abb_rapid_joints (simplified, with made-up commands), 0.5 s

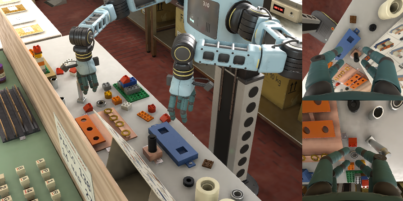R joints 76 19 -77 66 -105 92 -43, 567 -100 100, -1 0 -100, -4 -100 0, 12, tips 19 -14 131, 19 14 131, -19 14 131, -19 -14 131. L joints 102 76 -96 117 -85 94 79, 413 320 194, 0 0 -100, 78 63 -1, 44, tips 19 30 131, 19 -30 131, -19 -30 131, -19 30 131. Torso joints 757. Base. Camera 954 1110 899, -39 -72 -57, -87 49 -2
T_ROB_R: MoveAbsJ [76.4,18.6,-77.2,65.7,-105.1,92.4,-42.6], v10, fine, tool0;
T_ROB_R: g_MoveTo 12.1;
T_ROB_R: Set_thumb [18.7,-14.0,131.0];
T_ROB_R: Set_index [18.6,14.3,131.2];
T_ROB_R: Set_middle [-18.6,14.3,131.2];
T_ROB_R: Set_ring [-18.6,-14.2,131.2];
T_ROB_L: MoveAbsJ [101.9,76.1,-95.6,116.6,-84.6,94.0,79.5], v10, fine, tool0;
T_ROB_L: g_MoveTo 44.4;
T_ROB_L: Set_thumb [18.6,30.4,131.2];
T_ROB_L: Set_index [18.6,-30.1,131.3];
T_ROB_L: Set_middle [-18.6,-30.1,131.3];
T_ROB_L: Set_ring [-18.6,30.1,131.3];
Set_torso [757.0];
Set_base [0.0,0.0,0.0];

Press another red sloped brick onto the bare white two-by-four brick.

T_ROB_R: MoveAbsJ [72.7,18.2,-79.2,64.0,-107.1,87.3,-44.2], v100, fine, tool0;
T_ROB_R: g_MoveTo 11.4;
T_ROB_R: Set_index [18.6,14.2,131.3];
T_ROB_R: Set_middle [-18.6,14.6,131.3];
T_ROB_R: Set_ring [-18.6,-14.5,131.3];
T_ROB_L: Set_thumb [18.6,30.4,131.3];
T_ROB_L: Set_index [18.6,-30.0,131.4];
T_ROB_L: Set_middle [-18.6,-29.9,131.4];
T_ROB_L: Set_ring [-18.6,29.9,131.4];
Set_base [0.1,0.0,0.0];
